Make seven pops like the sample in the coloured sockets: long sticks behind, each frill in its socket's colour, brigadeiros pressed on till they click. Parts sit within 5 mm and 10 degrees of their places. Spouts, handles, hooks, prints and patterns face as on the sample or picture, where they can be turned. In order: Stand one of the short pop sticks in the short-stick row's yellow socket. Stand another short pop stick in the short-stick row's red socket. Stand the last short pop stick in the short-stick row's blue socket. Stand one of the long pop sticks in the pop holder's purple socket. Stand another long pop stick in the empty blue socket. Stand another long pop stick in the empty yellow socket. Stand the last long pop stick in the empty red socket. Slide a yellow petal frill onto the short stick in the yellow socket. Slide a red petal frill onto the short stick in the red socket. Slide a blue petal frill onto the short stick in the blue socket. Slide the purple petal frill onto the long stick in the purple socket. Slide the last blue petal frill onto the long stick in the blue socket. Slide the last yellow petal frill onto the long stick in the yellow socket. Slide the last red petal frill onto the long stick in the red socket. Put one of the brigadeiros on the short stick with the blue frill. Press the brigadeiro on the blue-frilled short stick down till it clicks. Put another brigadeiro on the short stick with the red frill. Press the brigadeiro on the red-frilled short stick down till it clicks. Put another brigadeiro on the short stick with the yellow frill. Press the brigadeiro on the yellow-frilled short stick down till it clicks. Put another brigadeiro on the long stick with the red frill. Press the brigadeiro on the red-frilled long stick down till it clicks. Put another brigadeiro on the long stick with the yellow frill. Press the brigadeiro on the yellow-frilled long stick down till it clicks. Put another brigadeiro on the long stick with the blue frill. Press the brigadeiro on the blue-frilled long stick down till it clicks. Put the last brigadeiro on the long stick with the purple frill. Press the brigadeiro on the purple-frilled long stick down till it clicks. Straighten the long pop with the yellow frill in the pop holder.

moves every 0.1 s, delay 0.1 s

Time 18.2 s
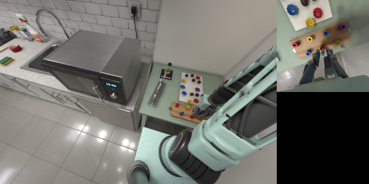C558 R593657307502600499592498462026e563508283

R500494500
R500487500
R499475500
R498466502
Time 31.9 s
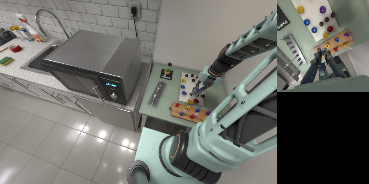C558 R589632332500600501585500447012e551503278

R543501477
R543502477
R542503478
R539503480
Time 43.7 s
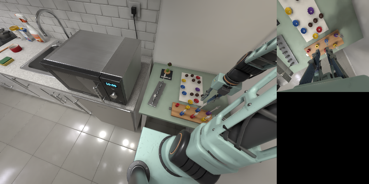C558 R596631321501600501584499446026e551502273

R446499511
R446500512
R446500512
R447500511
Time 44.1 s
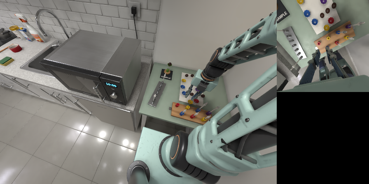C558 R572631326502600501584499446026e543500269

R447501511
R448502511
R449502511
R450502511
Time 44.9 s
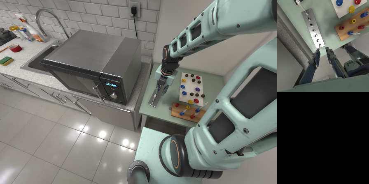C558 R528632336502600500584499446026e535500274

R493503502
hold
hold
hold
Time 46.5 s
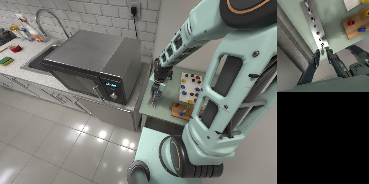C558 R524647337501600500584500446026e533505287

hold
hold
hold
hold
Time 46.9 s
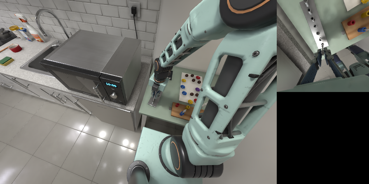C558 R524647337501600500584500446012e533505287

hold
R500499500500500500496
R500494500
R499486500
R499474500
R503466500
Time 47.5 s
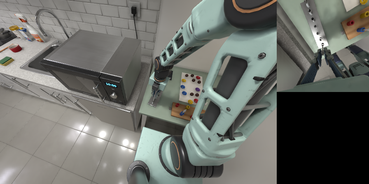C558 R524643336501600500584500446012e533503282

R520473497
R538484493
R548493491
R550497490
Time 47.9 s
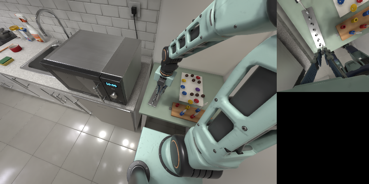C558 R532633335500600501584500446012e536500273

R550499491
R550500491
R550501491
R549501491
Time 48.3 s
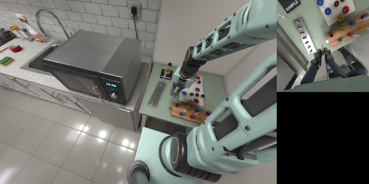C558 R554632331500600501584500446012e540500270

R549502491
R548503491
R544504492
R538505493
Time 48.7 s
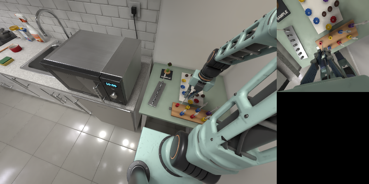C558 R576633326500600500584500446012e546501272

R527506495
R515506498
R506503499
R501501500500500500500
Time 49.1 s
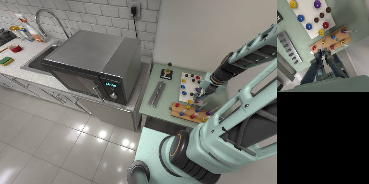C558 R588636324501600500584499446012e551502276

hold
hold
R499503500500500499500
R498507500
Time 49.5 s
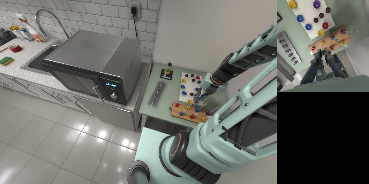C558 R589636324501600500584499446012e551503276

R498510499
R499512500
R500514500
R501515500
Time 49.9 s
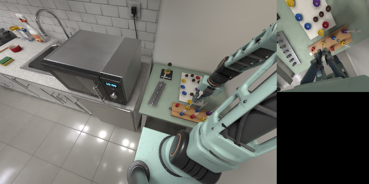C558 R588641324502600500584499446012e552504278

R500513500501500500500
R500509500
R500505500
R500503500500500500514
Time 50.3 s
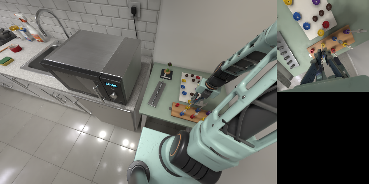C558 R588646324502600501584499446012e554505282

hold
hold
hold
R500499500
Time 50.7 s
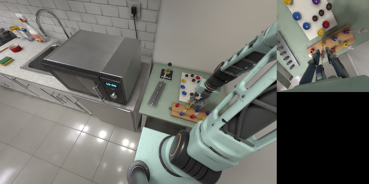C558 R588646324502600501584499446026e555506282

R500494500
R500485500
R499472500
R497463504
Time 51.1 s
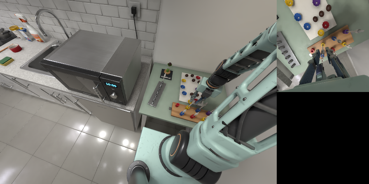C558 R588641324502600501584499446026e553504280

R487471520
R476486537
R471496546499500500500
R470499547
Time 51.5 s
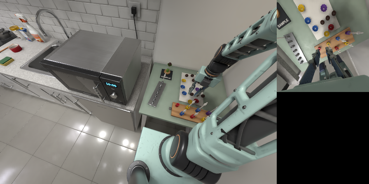C558 R581631335502600501584499446026e548502276

R470499545
R469500545
R470500546
R470501546
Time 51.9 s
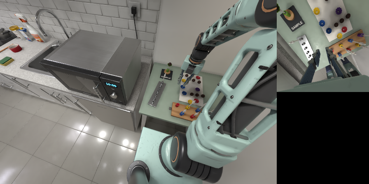C558 R568631355502600500584498446026e546506287

R470502544
R472502543501500501500
R474503541
R477505535
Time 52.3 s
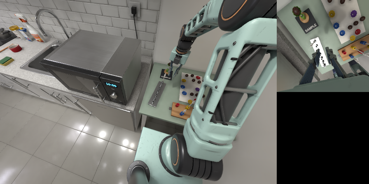C558 R555631375501600500584499446026e543513300

R483506525
R490506515
R496504506
hold
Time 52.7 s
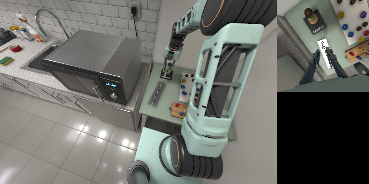C558 R549634384501600500584499446026e541519309

hold
R501499500500500500500
hold
R500500500
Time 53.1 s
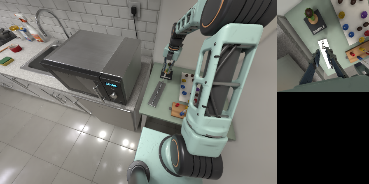C558 R549634385501600501584499446026e541519309

R500501500
R500506500
R501513500
R501521500
R501525500
